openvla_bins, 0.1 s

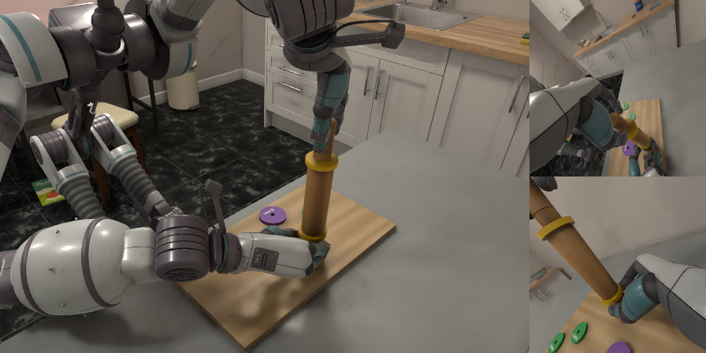R 83 122 781, 48 -1 88, 84 30 -45, 11, tips 24 36 153, 24 79 155, 9 56 79. L 93 -71 661, -2 83 55, -28 52 -80, 40, tips 21 -28 153, 34 -88 155, 9 -88 155. Camera 1411, 2 -84 -55

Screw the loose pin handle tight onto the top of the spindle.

128 128 128 128 128 128 0 128 128 128 128 128 128 128 128 128 128 128 128 128 128 128 84 128 128 128 128 128 128 128 128 128
